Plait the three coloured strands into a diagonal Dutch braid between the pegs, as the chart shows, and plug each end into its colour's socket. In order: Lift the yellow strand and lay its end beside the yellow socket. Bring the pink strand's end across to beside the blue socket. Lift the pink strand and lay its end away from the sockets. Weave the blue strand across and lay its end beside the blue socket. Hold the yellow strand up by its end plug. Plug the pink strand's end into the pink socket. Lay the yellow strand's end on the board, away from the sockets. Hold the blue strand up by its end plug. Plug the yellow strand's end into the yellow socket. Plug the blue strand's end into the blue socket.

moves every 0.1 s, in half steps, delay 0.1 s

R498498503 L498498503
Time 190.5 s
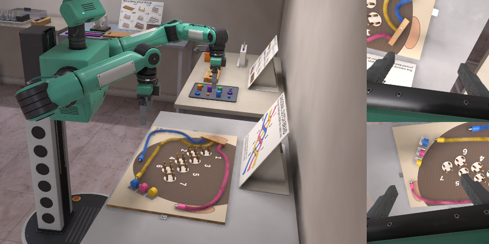C525 R472640572500600500510500600110e397607521 L539651694499600500510500600111e490609773

R498494503 L498494503
R497486501e503486502 L499486502e502490497
R497472501e502472501 L497474501e502476497
R496460502e504460500 L496462502e501464498
R498452503e504452500 L496452502e501458498
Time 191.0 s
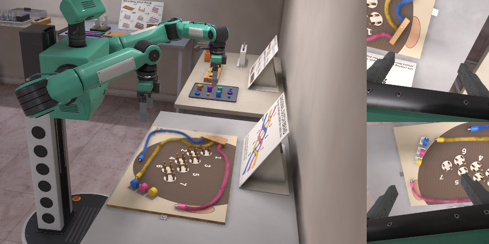C525 R472636572500600500510500600110e397604521 L539647694499600500510500600111e490606773

R498444503e505448503 L498442503e500452496
R498446503e505450503 L498448503e500456496
R499452502e503454502 L499454502e502460497
R499456502e504456500 L499458502e502460497
R499456502e504454500 L499456502e502458497
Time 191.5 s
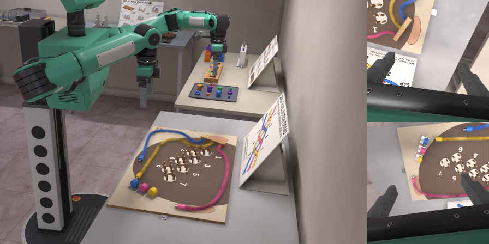C525 R472623572500600500510500600110e397592522 L539634694499600500510500600111e490594773

R496452502e503452502 L496452502e501456498
R498452503e503452502 L496452502e501456498
R498454503e503454502 L498454503e502458497
R498456503e503454502 L498456503e502460497
R498458503e503456502 L498460503e502462497
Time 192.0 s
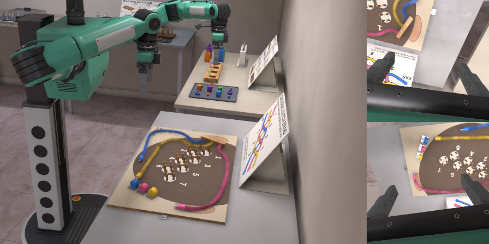C525 R472611572500600500510500600110e397581522 L539622695499600500510500600111e490582773

R498462503e504458500 L498462503e502464497
R496456502e504456500 L499456502e502462497
R496454502e504454500 L497454501e502458497
R497458501e503454499 L496458502e501458498
R499470502e503460499 L498470503e503466499
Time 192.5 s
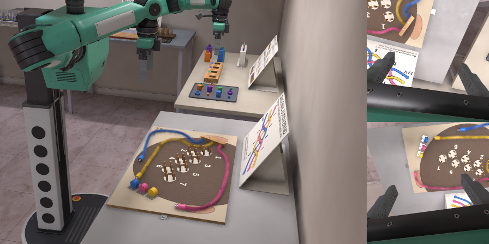C525 R472600573500600500510500600110e397570522 L539612694499600500510500600111e490572773

R498482503e503474502 L498484503e503482499
hold
hold
hold
hold
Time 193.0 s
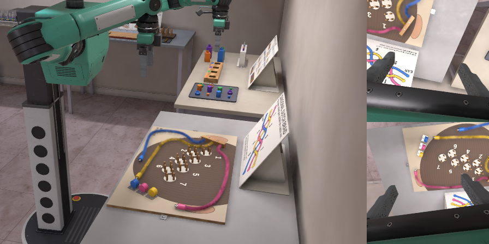C525 R472598572500600500510500600110e397565521 L539609694499600500510500600111e490567773

hold
B500497499
B499488497
B499474495
B498461492
B498450489
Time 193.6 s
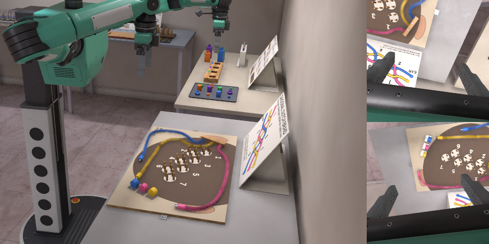C525 R470597567500600500511500599110e395565516 L539609688499600499511501599111e490567767

B497443487
B497440486
B496439486
B497442487
B497449489
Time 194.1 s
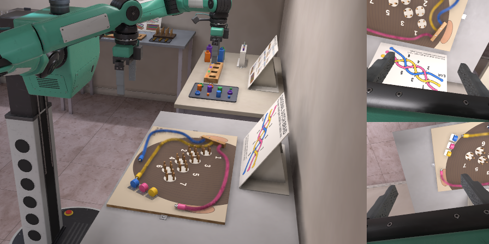C525 R459598530500600500516499599110e382565487 L534609648499600500516500599111e489567733

B498459490
B499470493
B500484496
hold
hold
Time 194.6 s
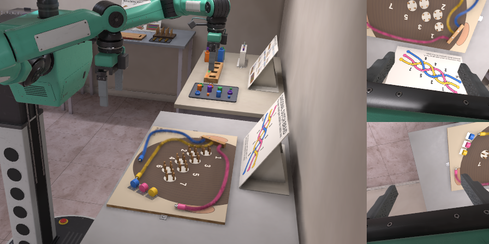C525 R453598511500600501518499598110e374564468 L530609627499600501518500598111e488567711

hold
hold
hold
hold
hold
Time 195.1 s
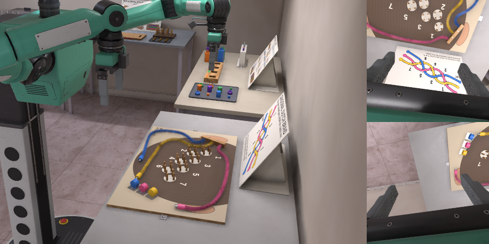C525 R453598512500600500518500598110e374565468 L530609628499600500518500598111e488567710

hold
hold
hold
R506514506500508500460 L487512495500508500460
R514532511500516500460e523510497 L475528487500516500460
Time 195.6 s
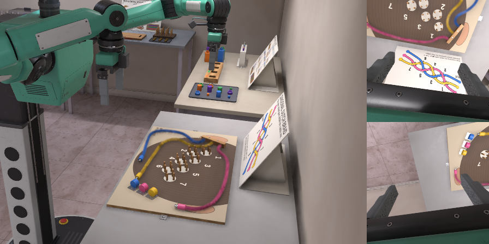C525 R453598512500600500519500598110e374564468 L530609628499600500518500598111e488567710

R528554519500526500460e533506499 L462548482500526500460
R537568524500532500460e537494504 L453562477500534500460
R542576527498536499471e546496504 L445570474500538500469
R540576526498538499500e552506503 L445570474498540499500
R540576526501538498500e555508505 L445568472500540500500
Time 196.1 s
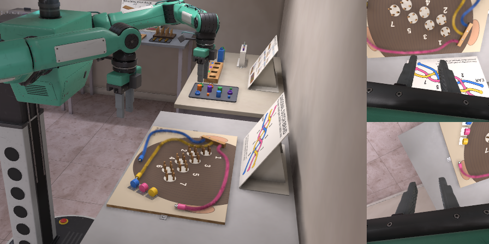C525 R462614517500600500544500590038e382565468 L519624622500600501545500589038e490573710

R540578526501538498500e557512506 L445568472500538500500
R540578526499538497500e560512508 L443570470500538500500
R542576527499538497500e563508512 L446570473500540500500
R542576527501538498500e564500517 L446570473500540500500
R543578526501538498500e568504520 L446570473499538502500
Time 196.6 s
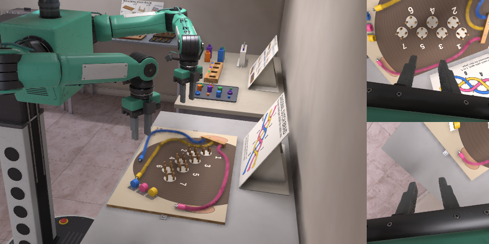C525 R473635524500600500572500570038e396567470 L505643613500600501574499568038e492582706

R543578526498538499500e569508521 L445568472497538501500
R541578525498538499500e569528518 L445568472498538499500
R543578526501538498500e566540519 L445570472500540500500
R543578526501538498500 L445568472500540500500
R543578526499538497500 L445570472500538500500
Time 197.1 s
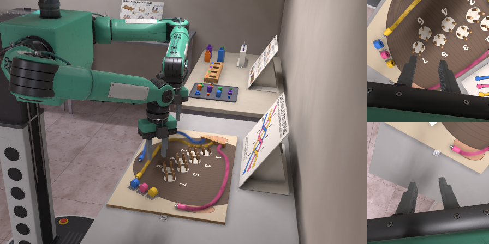C525 R485657530499600500591501541038e413572475 L491662605500600500593500537038e494591698

R543576526499538497500 L446568473500538500500
R540576526499538497500 L445570472500538500500e500538453
R541576525498538499500 L445570472498540499500e498538457
R543576526500538500500 L445568472498540499500e496540456
R545578527501538498500 L446568473500538500500e495542455
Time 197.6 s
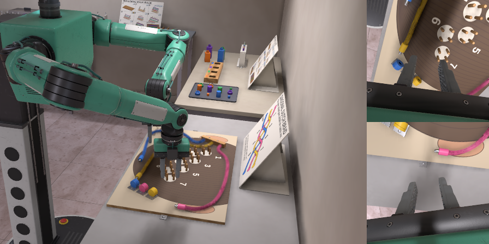C525 R496678537499600500600501508038e430580483 L477680597500600500600500502038e494602687

R543578526499536497500 L446568473500538500500e492540451
R539572524499536497500 L448566474500538500500
R533556520499530497500 L457554479500530500500
R524540514499520497500 L467538485500520500500
R511518509500510500500 L483516494498510499500
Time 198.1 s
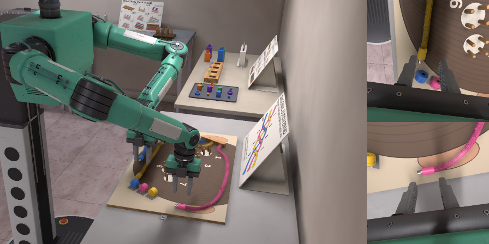C525 R506697542500600500597500477038e443591493 L465697590500600501596500471038e492612675

R501504505 L493504500
hold
hold
hold
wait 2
R496494502 L498496503
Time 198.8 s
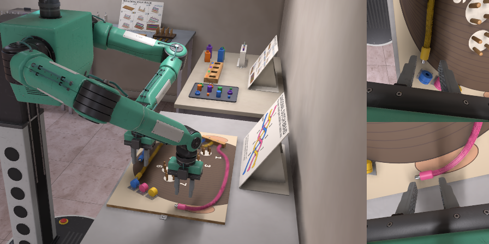C525 R507699543499600500597501474038e445593494 L464698589500600500595500469038e492614673

hold
hold
hold
L496518502500502500500
L495538501
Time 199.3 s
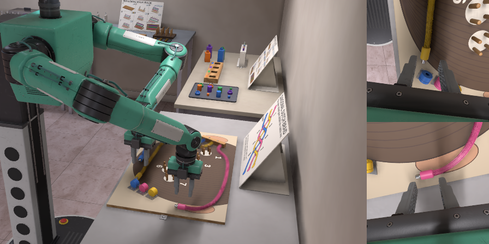C525 R507698543499600500597501475038e444593494 L464698590500600500595500469038e492613673

L495552501499502502500
R499498502 L495554501
L496548502500502500500
L496538502e493518491
L496518502
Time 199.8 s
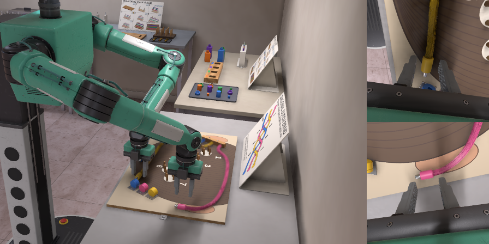C525 R507698543499600500597501475038e444593494 L463711590500600500594501467038e489621672

L496506502
hold
L499498502500500500496
hold
hold
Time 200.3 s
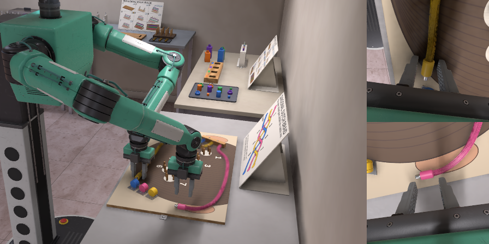C525 R507698543499600500597501475038e444593494 L463713590500600500594500467034e489622671

L499498502498500499466
hold
hold
hold
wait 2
L500480507
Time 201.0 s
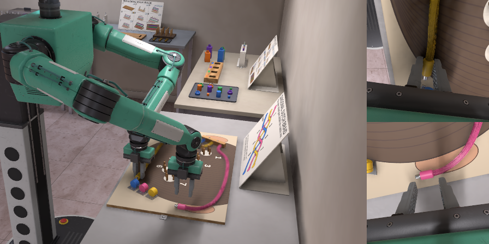C525 R507698543499600500597501475038e444593494 L463713589500600500594500467018e489622672

L502460515502500501500
L512442535502502501500
L521432555500504500500
R498498503498508499500 L525426567500506500500
R498498503498516499500 L525426571500506500500e513442575
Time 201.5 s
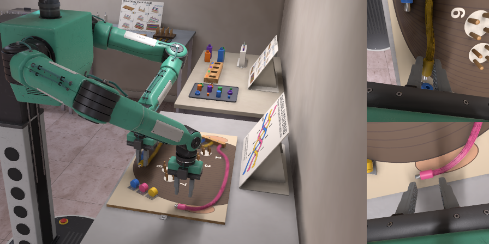C525 R507698543499600500597501474038e444593494 L466701598500600500594500465018e492615679

R499498502501526498500 L523426570500506500500e509438575
R499498502501534498500 L523424567500506500500
R497498501500538500500 L523424567502506501500
R497498501500538500500e508498507 L522424572502506501500
R499498502500538500500 L524426573
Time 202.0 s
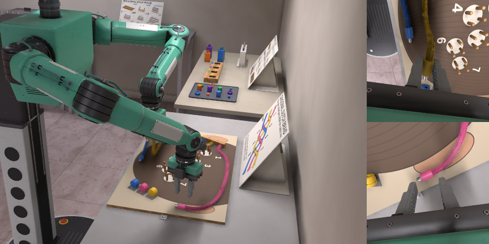C525 R507698543500600500586500449038e444593494 L472681615500600500592500460018e494599700

R498496503498540499500 L523426574500504500500
R496498502498540499500 L521430573502506501500
R497498501500538500500 L523430574502506501500
R498498499500538500500 L522432576500504500500
R498498499500538500500 L521434578500504500500
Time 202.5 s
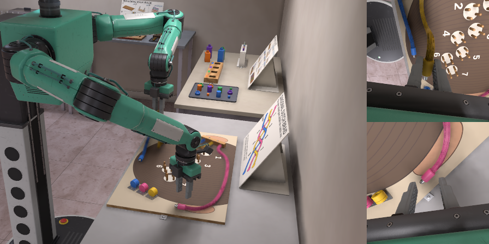C525 R507698543500600500562500422038e445592494 L479662635499600500590501456018e488587723

R499498502501538498500 L521434578500504500500e454464577
R499498502501538498500e505500503 L524434577503504499500
R497498501498538499500 L526434576503504499500
R497498501498538499500 L529436576502506501500
R497500501500538500500 L532438575500506500500
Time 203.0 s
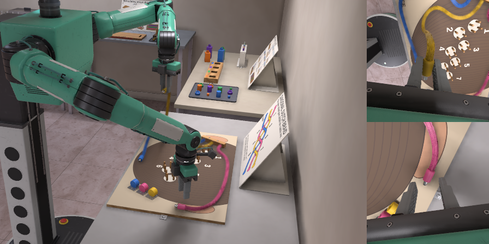C525 R507698543501600500531500405038e445592495 L486645655500600500588500452018e475578745

R500498500500540500500 L536434573500504500500
R498498499500538500500 L539432568500504500500
R498500499500536500500 L543430565501504498500
R498500499500530500500 L547430558503506499500
R497498501500522500500 L549428550502506501500e482480510
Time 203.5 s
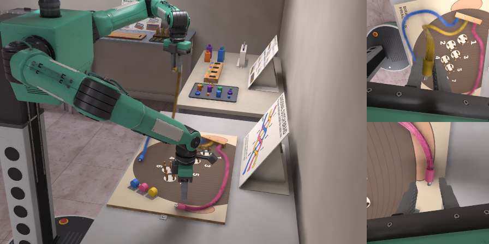C525 R507698543500600500497500400038e445592495 L496628673500600500586500448018e461576759

R497498501500512500500e505498503 L554426542500506500500
L556422538501506498500
R498498499 L557424534501506498500
L556428531501506498500
L543444526
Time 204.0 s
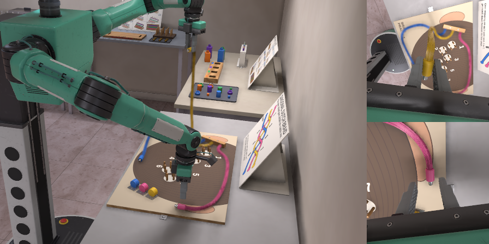C525 R507698543500600500490500401038e445592495 L512609684499600500582500443018e459570760

L530460520500504500500
L513480510
hold
L498498499
hold
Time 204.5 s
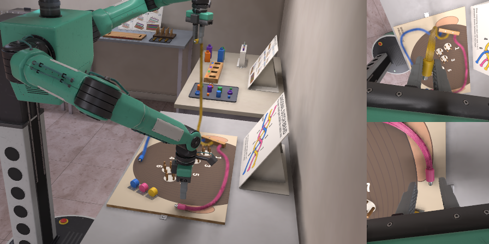C525 R507698543500600500490500401038e445592495 L517602688499600500581500442018e460568758

R498498499
hold
L495498497
R497498498
L495498497
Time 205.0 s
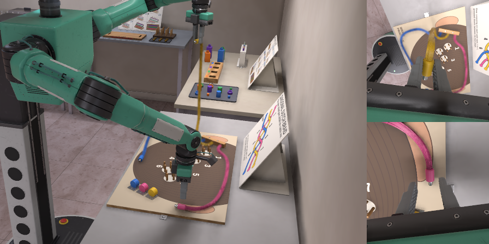C525 R507698543500600500490500401038e445592495 L517602688499600500581500442018e460568758

hold
hold
hold
hold
hold
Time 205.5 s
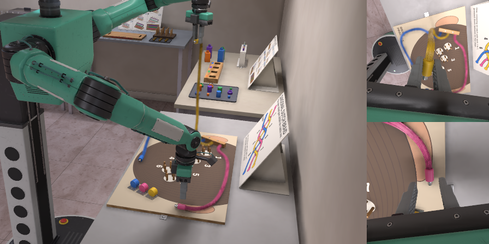C525 R507698543500600500490500401038e445592495 L517602687499600500581500442018e460568758

hold
hold
hold
hold
hold
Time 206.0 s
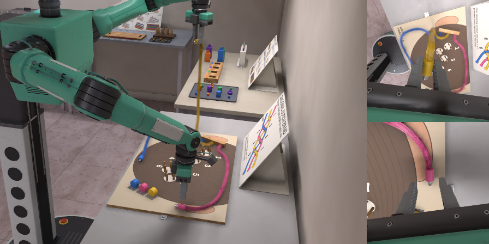C525 R507698543500600500490500401038e445592495 L517602687499600500581500442018e460568758

R498516499501504498500
R499534497501508498500
R498550496500510500500
R499552495500512500500
R498546496500512500500
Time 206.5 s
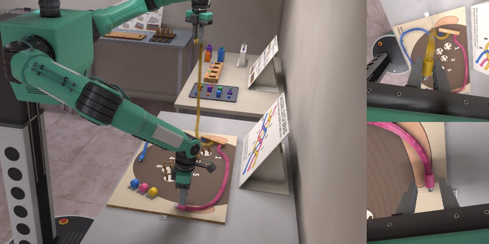C525 R507706542500600500484500401038e446596496 L517602687499600500581500442018e460568758

R499534497500508500500
R498516499499504497500
hold
hold
R498498499500500500496
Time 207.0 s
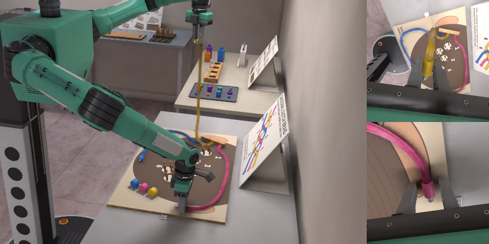C525 R507713542501600500479500402038e447601497 L517602687499600500581500442018e460568758

hold
hold
hold
R497498501500500500466
hold
hold
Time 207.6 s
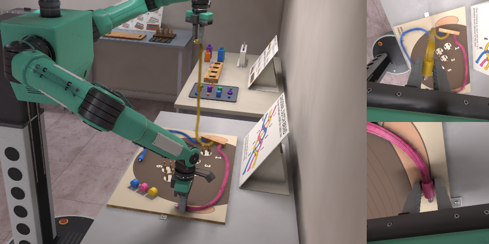C525 R507713542501600500479500402018e447601497 L517602688499600500581500442018e460568758

hold
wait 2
R500478507
R502454515502498501500e507472504
R504430535501492503500
R506416552499484502500
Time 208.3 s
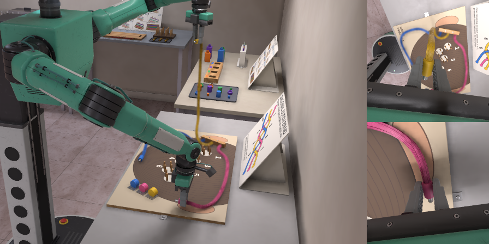C525 R508707544500600500480500402017e447598497 L517602687499600500581500442018e460569758

R507408562500480500500
R508412561500478500500
R509412559500476500500
R509412559500474500500
R508412561500474500500
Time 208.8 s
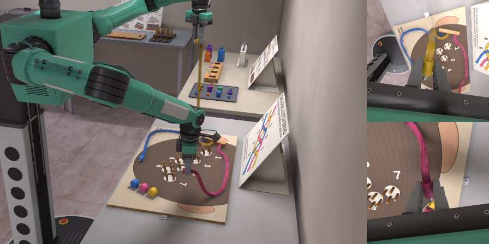C525 R510683560500600500500500400017e450586501 L517602688499600500581500442018e460569758

R508412561500474500500e521458536
R508410561500476500500e520456537
R507412558500476500500e518462536
R509412559502476501500e517464538
R512410558502474501500e517466541
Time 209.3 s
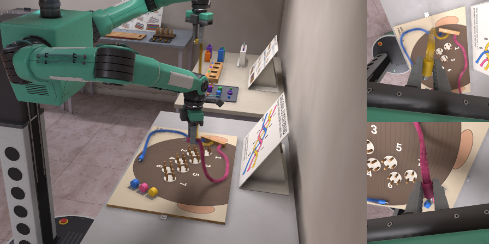C525 R513660577500600500523500403017e454574509 L517602688499600500581500442018e460569758

R511410560500472500500
R510414562500472500500
R510414562500474500500
R511414563500474500500
R513414564500474500500
